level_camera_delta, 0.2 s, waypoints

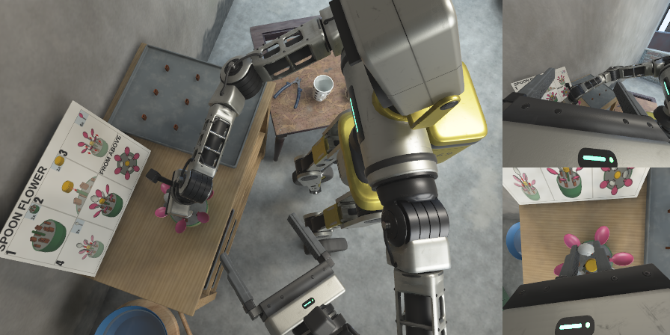R -219 949 207, -47 88 6, 13 0 99, 27. L 17 535 52, -53 16 83, 84 19 50, 110. Base. Camera 1113, 0 96 30, 100 0 0

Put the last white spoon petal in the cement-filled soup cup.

R500512500500500500473 L500500500 B500500500
